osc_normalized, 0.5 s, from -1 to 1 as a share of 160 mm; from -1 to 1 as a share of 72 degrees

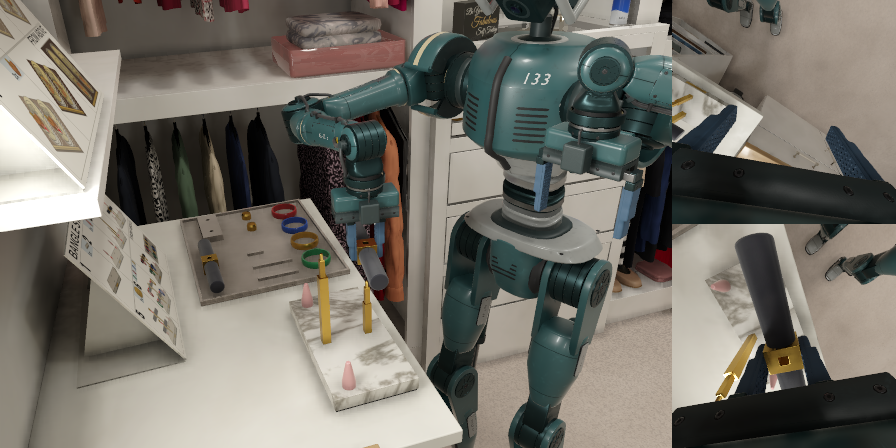R 425 -54 190, -1 -1 -100, -86 50 1, 36. L 308 267 335, 0 0 -100, 0 100 0, 110. Base. Camera 1034 617 710, -56 -69 -46, -77 64 -4

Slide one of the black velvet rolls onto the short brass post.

[0.092, 0.094, -0.119, 0.003, 0.004, 0.114, 1.00, 0.000, 0.000, 0.000, 0.000, 0.000, 0.000, -1.00, 0.000, 0.000, 0.000]
